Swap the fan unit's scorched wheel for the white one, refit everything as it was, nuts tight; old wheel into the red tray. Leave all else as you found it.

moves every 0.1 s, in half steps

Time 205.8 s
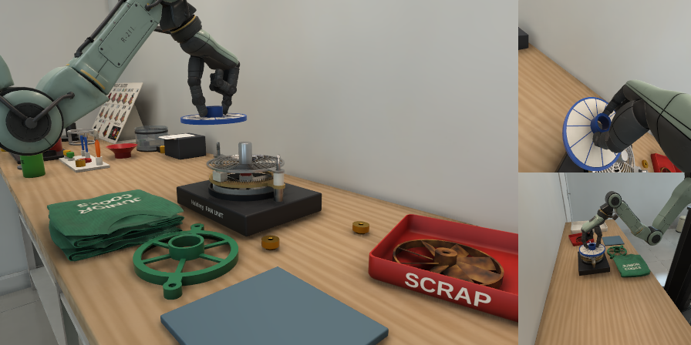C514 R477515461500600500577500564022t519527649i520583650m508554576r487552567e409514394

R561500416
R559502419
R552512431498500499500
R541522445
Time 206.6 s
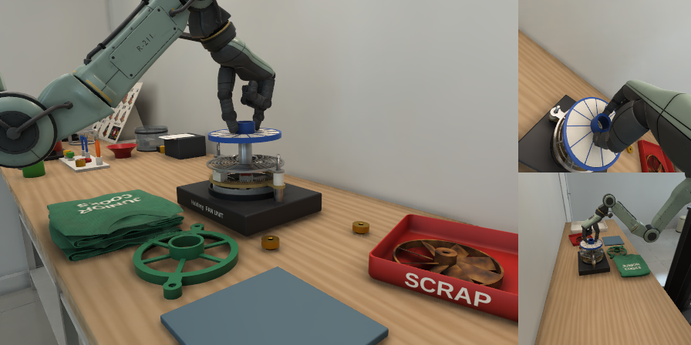C514 R493521440500600500576500565022t519527649i520583650m508554576r487552567e414516383

R500500500
hold
hold
R500506500
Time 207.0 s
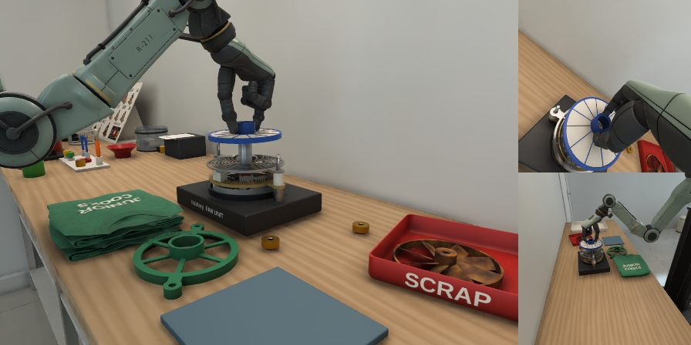C514 R494522440500600500576500564022t519527649i520583650m508554576r487552567e414516383

R500514500499500502500
R500518500
R500518500
R500516500
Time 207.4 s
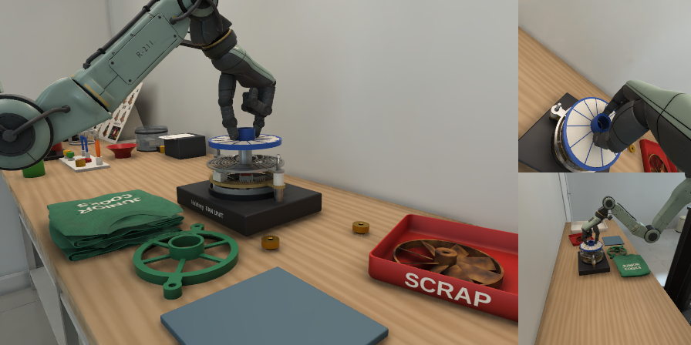C514 R494525440499600499576501564022t519527649i520583650m508554576r487552567e413517382

R500514500
R500510500
hold
hold
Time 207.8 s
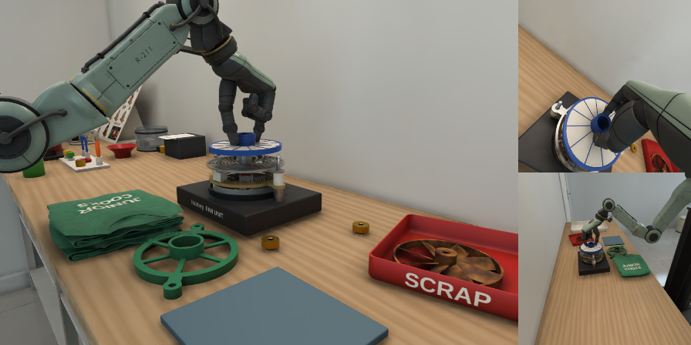C514 R494527440499600499576501564022t519527649i520583650m508554576r487552567e412517381

hold
R498518499
R498536499
R500534500
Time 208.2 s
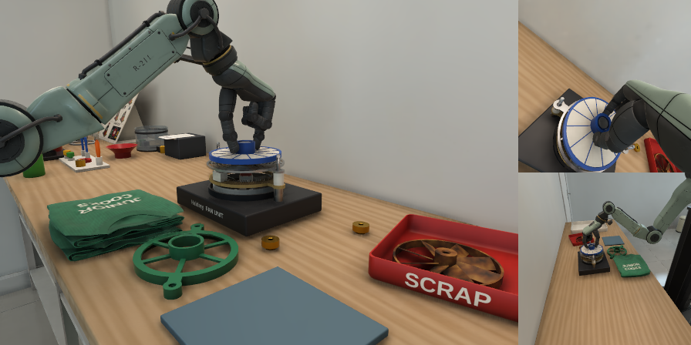C514 R494532440499600499576501564022t519527649i520583650m508554576r487552567e410518380

R500522500
R500510500
R500502500
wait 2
R500502500t501505499i501496499
Rt500501500i500499500
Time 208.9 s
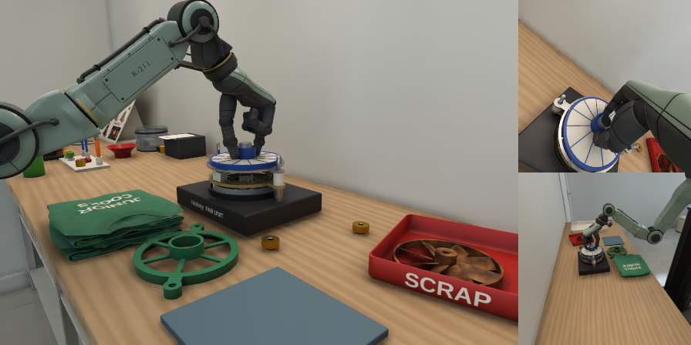C514 R494534440500600499576501564024t519526649i520584650m508554576r487552567e409519380

Rt500499500i500501500
hold
R500500500t500499500i500501500
R500496500t500499500i500501500
R500488500t500495500i500505500m500500501r500500501
R500474500t500492500i500509500m500499506r500498505
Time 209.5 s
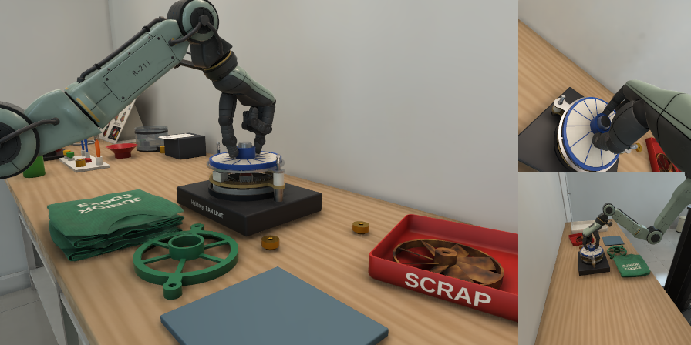C514 R494533440500600499576501564027t519524649i520586650m508554576r486552567e409519380

R500448500t500490500i500511500m500498509r500499506
R498432493500504500500t500492500i499509500m500498509r500499506
R486440463500516500500i500505500m499500507r500499506
R471460431500524500500m499501505r500498505
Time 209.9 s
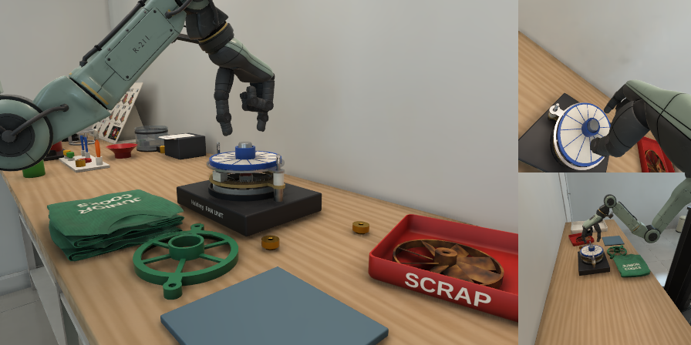C514 R492521436500600500580500560042t519514649i519598650m508552586r487550575e413517381

R461480411500528500500i500501500r500498505
R460494402500528503500m500500502
R461502401499528502500
R460504402499528502500
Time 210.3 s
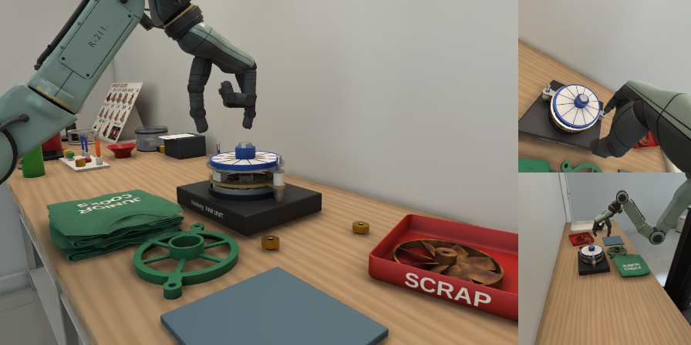C514 R484518415500600501591499542043t519513649i519598650m508552589r487548580e404522373

R458504401499528502500
R458506401499528502500
R460520405499528502500
R464542413497528500500
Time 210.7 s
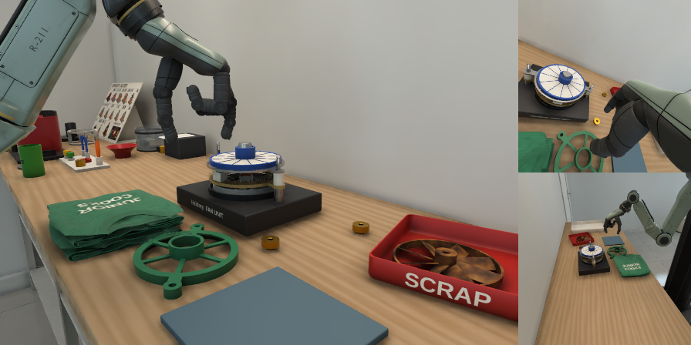C514 R476520394500600501598499521043t519513649i519598650m508552590r487548580e393527364

R474570433497528500500
R481590457499528502500
R489600479499520502500
R498596493497510500500
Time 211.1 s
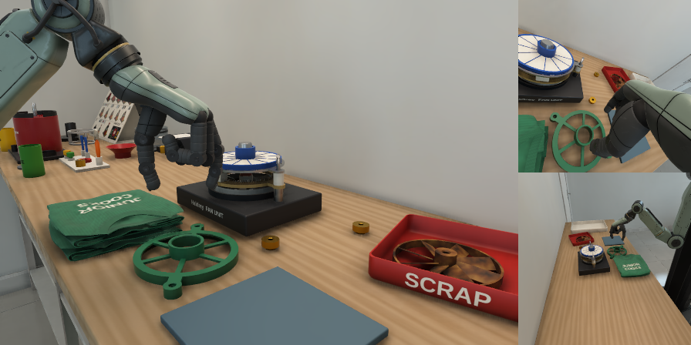C514 R472538383500600501600500502043t519513649i519599650m508552590r487548580e374529358

R501576498
R500552500
R497528500
hold
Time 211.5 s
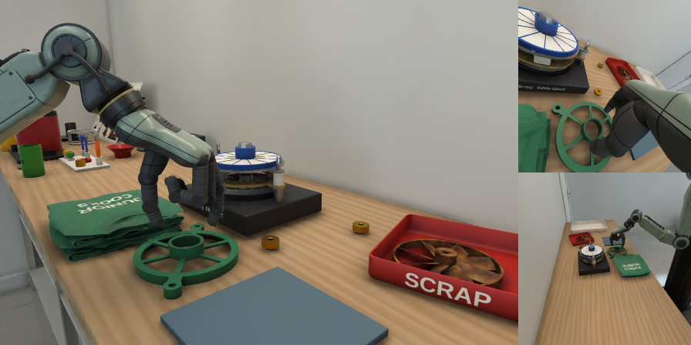C514 R472550383500600500600500501043t519513649i519599650m508552590r487548580e368529357

hold
hold
R500516500
R499532502500502500500
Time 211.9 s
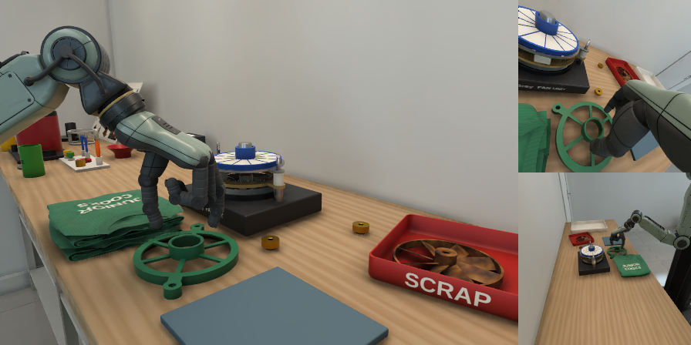C514 R472551383500600500600500501043t519513649i519599650m508552590r487548580e367529356

R499540502
R502536501
R500528500
R500520500
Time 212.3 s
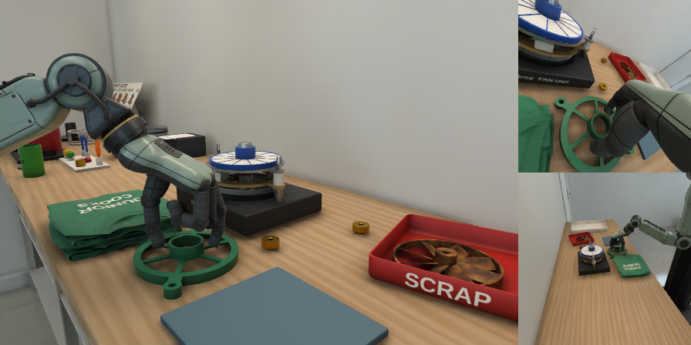C514 R472559383500600500600500500043t519513649i519599650m508552590r487548580e364529355

R500510500
hold
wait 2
Rt500504500i500497500
Rt500507500i500493500
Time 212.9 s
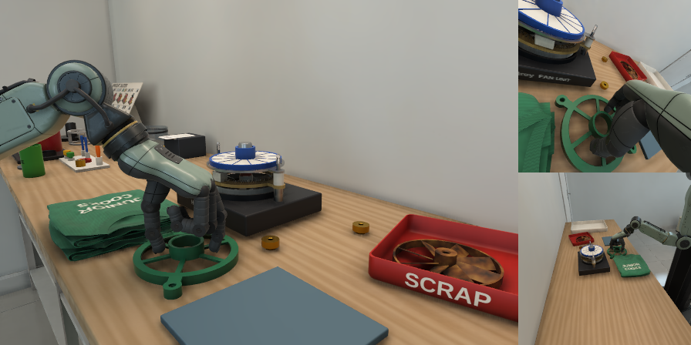C514 R472560383500600500600500500042t519514649i519598650m508552590r487548580e363529355

Rt500510500i500490500
Rt500511500i500489500
Rt500511500i501489500
Rt501500500i501497500
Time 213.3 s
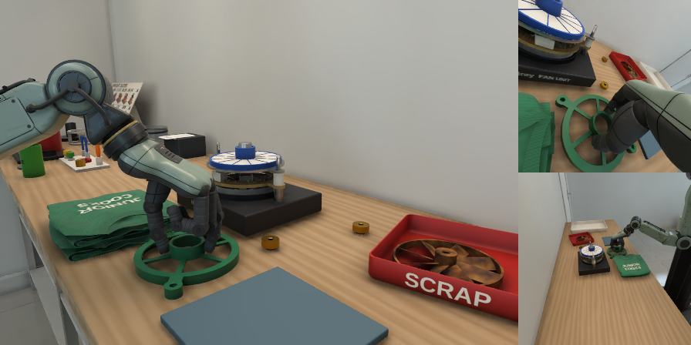C514 R472560383500600500600500500030t519522649i519590651m508552589r487548580e363529355

Rt501504499i501493499m500500498r500500498
Rt501509498i501489498m500500496r500500496
R500492500t501511498
R500474500t501514498i501487498m500500496r500500496
R500450500m500500496r500500497
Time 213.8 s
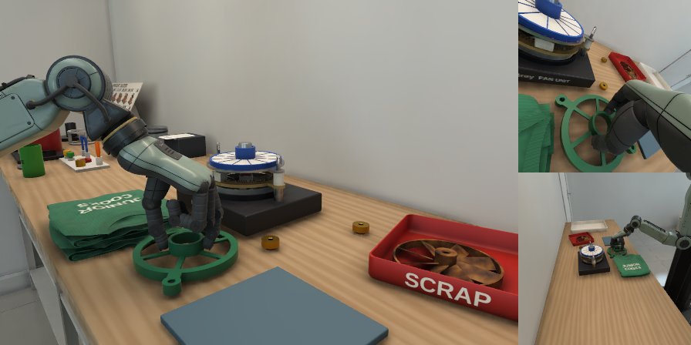C514 R472558383500600500600500500030t520521649i519589650m508552585r487548575e364529355

R500426500m500500496r500500497
R500408500m500500496r500501497
R500398500
R502394501t500513498m500500496r500501497
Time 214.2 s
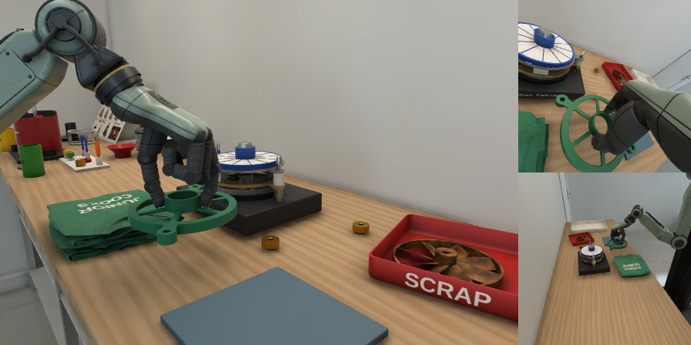C514 R472539383500600500600500500030t520521649i519589650m508552580r487549572e373529358

R502394501500498500500
R506404515500490500500m500501497r500501497
R518422542499478502500
R528448568499470502500
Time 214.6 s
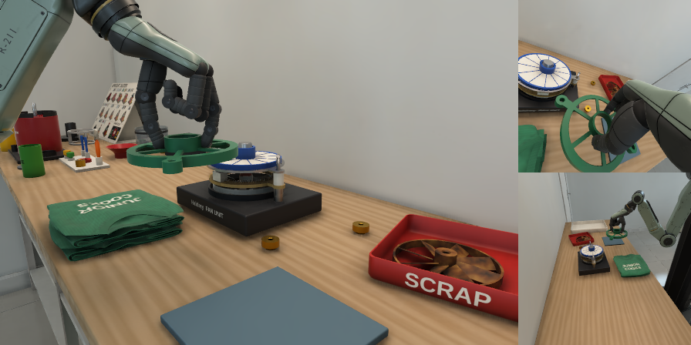C514 R473518387501600500600499508031t519521649i519589650m508553577r487550568e391527364

R537476585500470503500m500501499r500501499
R540494595502470501500
R538500597501470498500
R538500597501470498500
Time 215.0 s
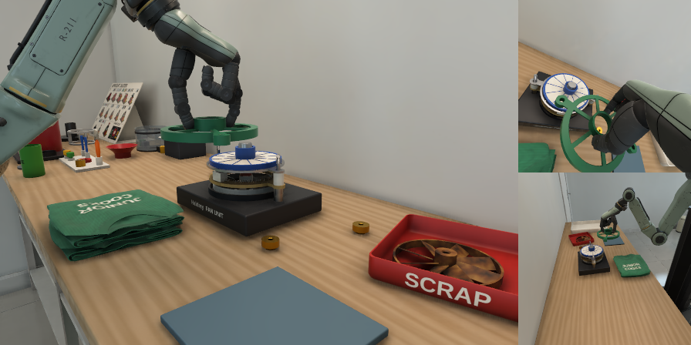C514 R481515408500600499595500531031t519521649i519589650m508554576r487551567e403523372

R538498597503470500500
R541500596503470500500
R541500596501470498500
R536508587501472498500
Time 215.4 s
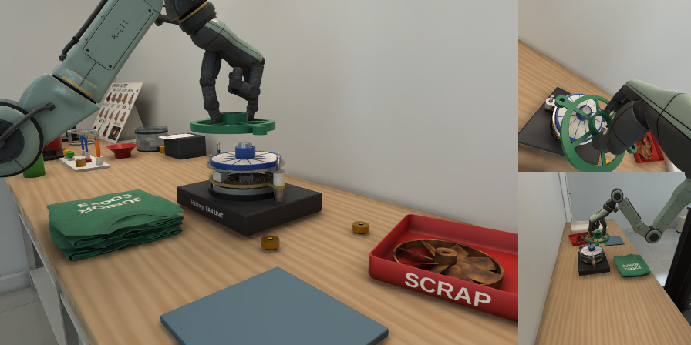C514 R489515427499600499587501550031t519521649i519589650m508554576r487551567e412517380

R528526568503474500500
R517536544503480500500
R506534518
R502522501502498497500
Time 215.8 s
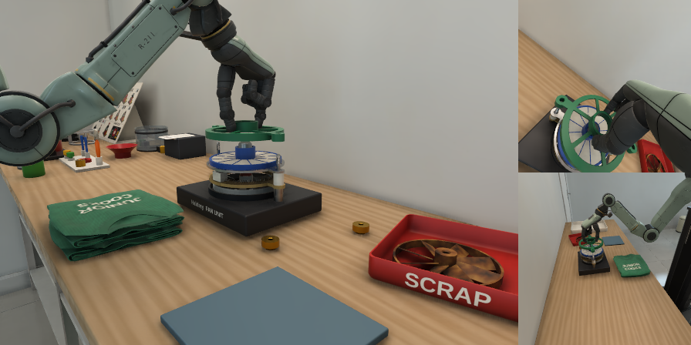C514 R493522440499600499577501564031t519521649i519589650m508554576r487551567e414516383

R500510497
hold
hold
R500506500
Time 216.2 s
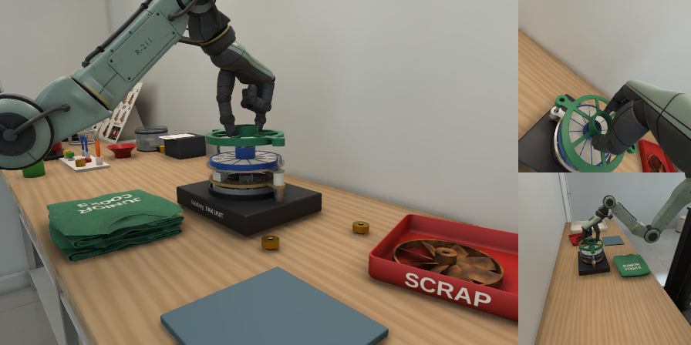C514 R493523440500600500577500564031t519521649i519589650m508554576r487551567e413516382

R500512500502500501500
R500516500
R501516498503500500500
R500514500
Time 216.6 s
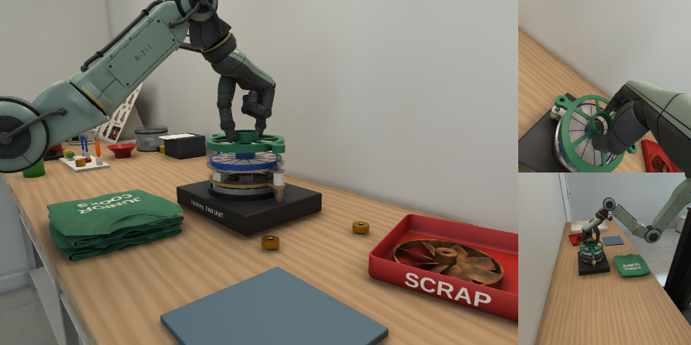C514 R493526440500600501576500564031t519521649i519589650m508554576r487551567e412517381

R500514500
R500514500
R500512500
R500508500
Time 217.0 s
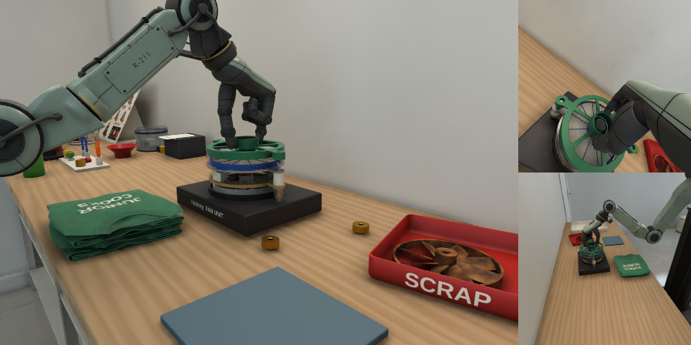C514 R494530440500600501576499564031t519521649i519589650m508554576r487551567e410518380

hold
hold
hold
R498510499
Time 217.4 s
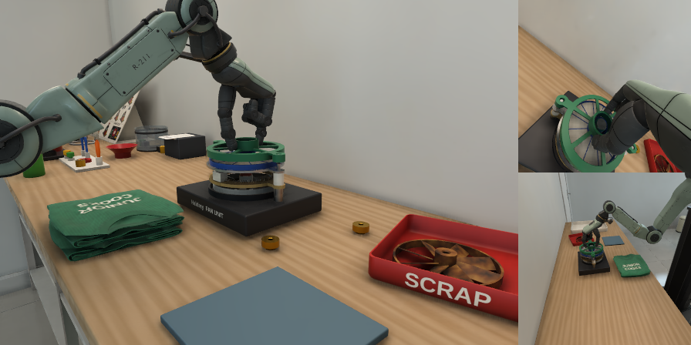C514 R494530440500600501577499564031t519521649i519589650m508554576r487551567e410518380

R497522500
R497522500
R500512500
hold
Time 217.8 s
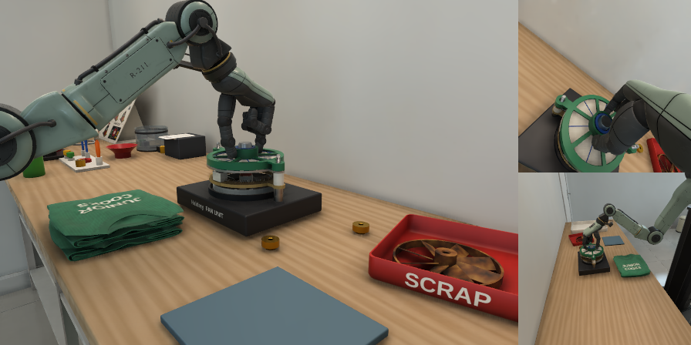C514 R493534440500600501576499564031t519521649i519589650m508554576r487551567e408519379

R500502500
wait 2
Rt501509499i502490499
R500502500t500503500i500497500
R500500500t500499500i500501500
hold
R500498500t500499500
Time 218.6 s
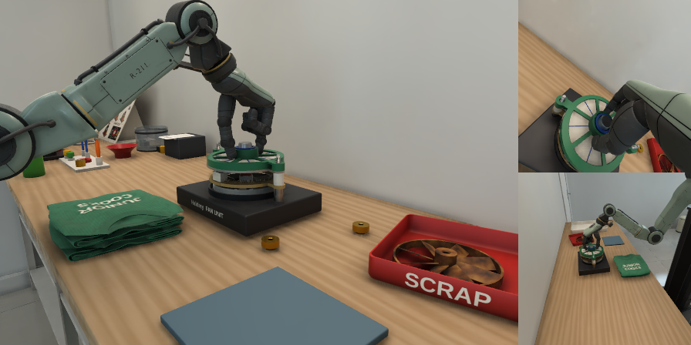C514 R493534440500600501576499564034t519520649i519591650m508554576r487551567e408519379

R500496500t500499500i500501500
R500488500t500497500i500503500
R500476500t500494500i500508500m500499504r500499503
R500454500t500494500m500499507r500497507
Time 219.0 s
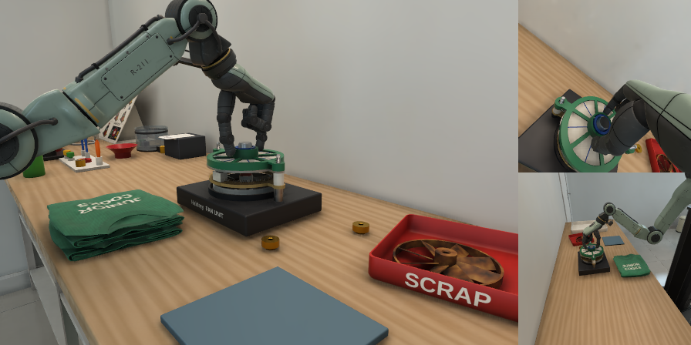C514 R493532440500600501576499564038t519517649i519594650m508554576r487551568e409519380

R505438497m500500507r500497508
R526442483499500502500t501499500m500500507r500499507
R550454466m500500506r500500505
R570474453m500499505r500500504
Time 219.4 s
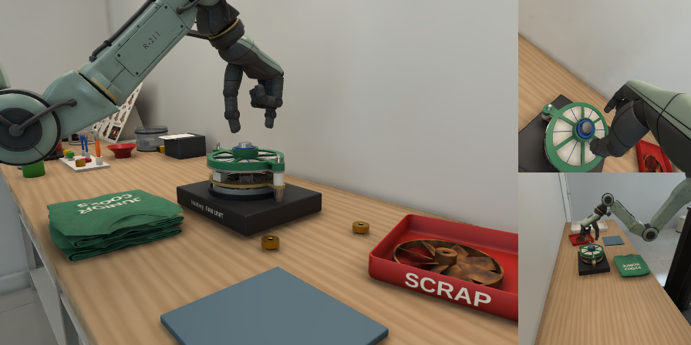C514 R499520436500600501577500564044t520513649i519599650m508553586r487548577e418514381

R581492446m500500503
R583498443m500500502
R582500445
R582500445
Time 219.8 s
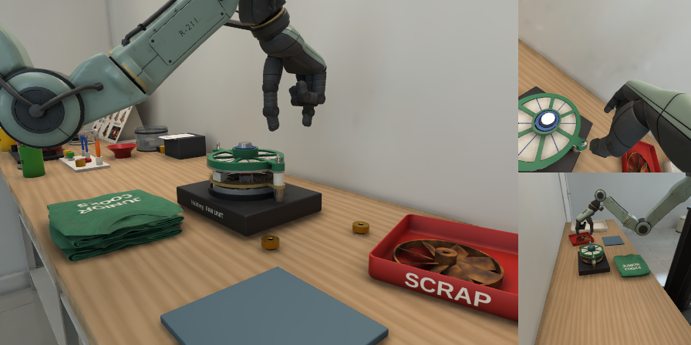C514 R518518425499600501576500565043t520513649i519599650m508553589r487548580e430507377

R582500445
R582504445500500497500
R581514446
R571536452
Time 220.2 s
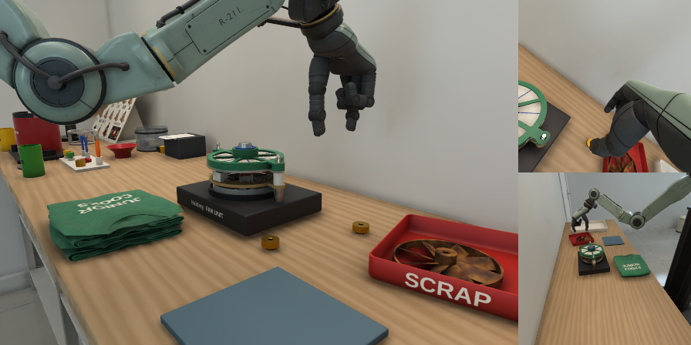C514 R536520413499600501576500565043t520513649i519599650m508553589r487548580e441499373

R559560460
R537580476
R519592489
R505596497498500496500
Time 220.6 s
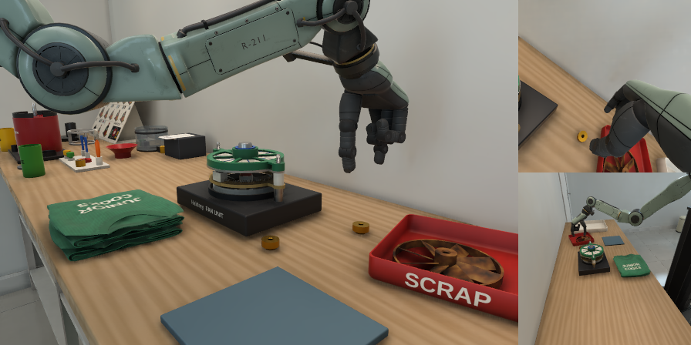C514 R546536407499600501576500565043t520513649i519599650m508553589r487548580e444497369

R500590500
R498570503
R498546503
R498522503
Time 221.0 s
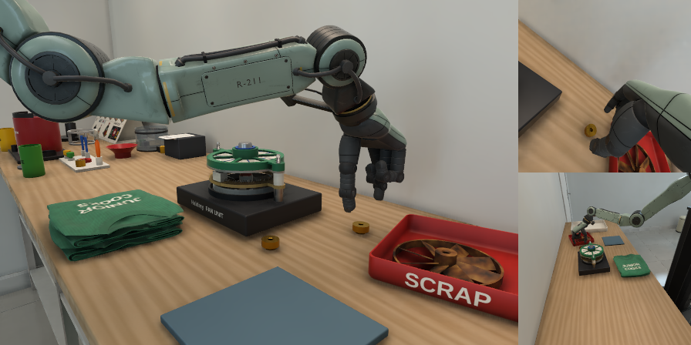C514 R546551406500600500576500565043t520513649i519599650m508553589r487548580e442499369

hold
R499500502
hold
hold
hold
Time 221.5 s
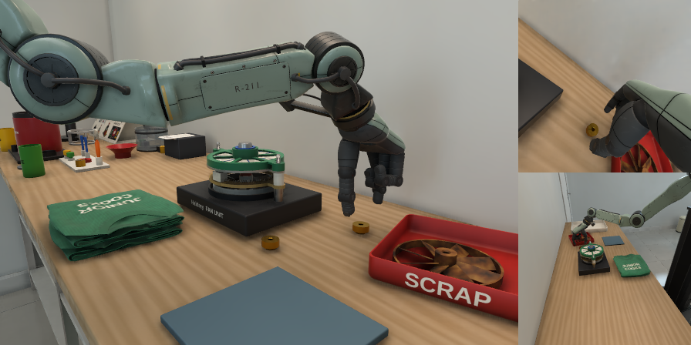C514 R546552407500600500576500565043t520513649i519599650m508553589r487548580e441499369

R498516499t500504500i501498500
R497532498t500507500i501494500
R497540498t499510500i500491500
R498538499t500509500i500490500
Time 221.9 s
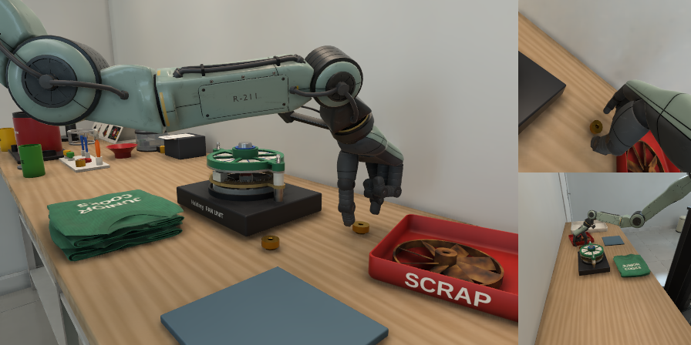C514 R546558406500600500576500565034t520520649i520593650m508553589r487548580e441500369

R500528500t500503499i500496499m500500499r500500499
R500518500t500498500i500498500m500500501r500501500
Rt500501500i500498500m500500501r500500501
Rt500501500i500498500m500500501r500500501
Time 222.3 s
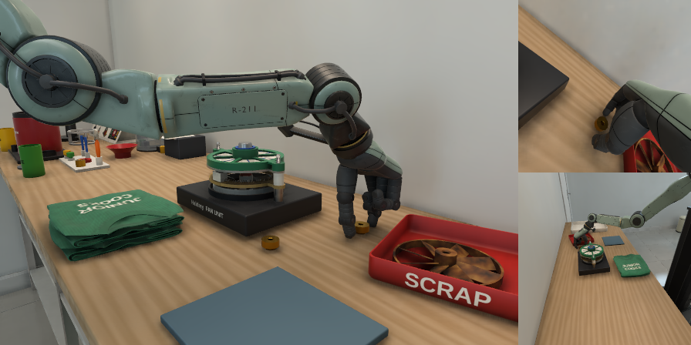C514 R546563406500600500576500565029t519522648i520589650m508553590r487549579e441500369

R500500500t500506499i500493499m500500498r500500498
Rt500502500i500499500m500500499r500500499
Rt500502500i500498500
Rt500499500m500500501r500500501
Rt500503500i500496500
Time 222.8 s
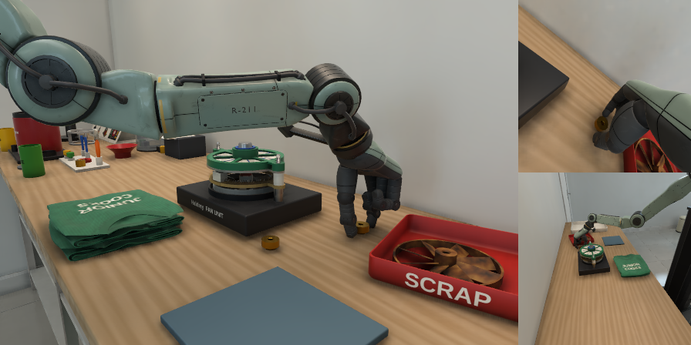C514 R546563406500600500576500565023t519526648i520585650m508552589r487548579e441500369

Rt500504500i500495500
hold
Rt500503500i500495500
Rt500503500i501495500
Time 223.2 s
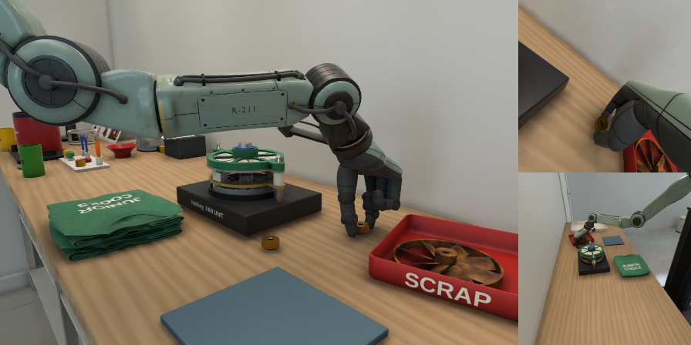C514 R546563406500600500576500565017t520530648i520580650m508552589r487549579e441500369

Rt500503500i501495500
Rt500503500i501495500
Rt500501500i500497499
Rt500505499i500494498m500500498r500500498
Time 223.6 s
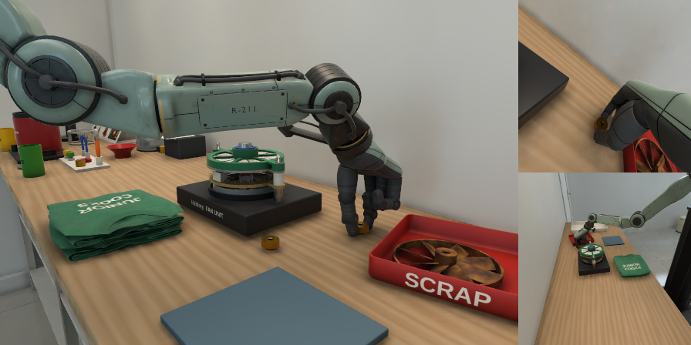C514 R546563406500600500576500565014t520531649i521577650m508552589r487549579e441500369

Rt501508498i501492497m500500496r500500496
R500498500i501493498
R500484500t500509498i501492498m500500496r500500496
R500464500m500500496r500500497
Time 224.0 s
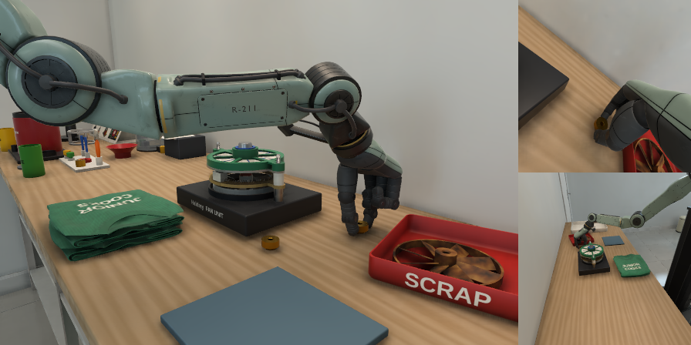C514 R546562406500600500576500565013t520532648i521576650m508553585r487549575e441500369

R500438500m500500496r500500497
R499416502m500500496r500501497
R499402502
R499398502t501509498m500500496r500501497
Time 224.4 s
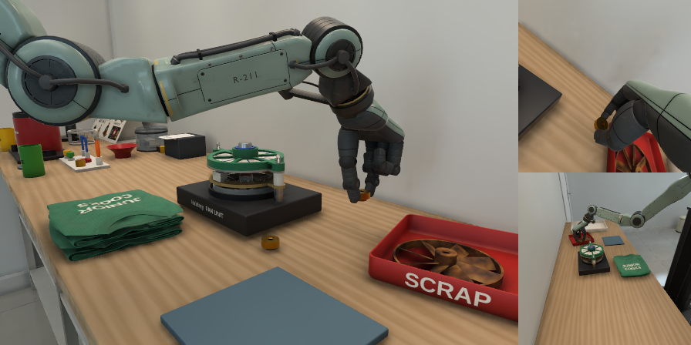C514 R545545406501600500576499565013t519532648i521576650m508553580r487550571e441500369

R495396503
R483400509m500501497r500501497
R460414519
R435434528
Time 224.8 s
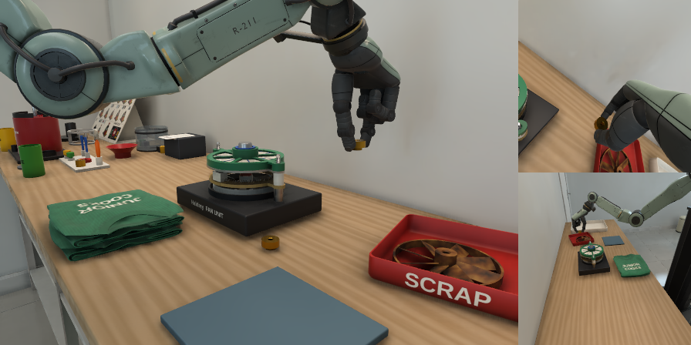C514 R541523408501600500576499565013t519532648i521576650m508554577r487551568e442499370

R417460534
R408482539
R405496542
R408504542
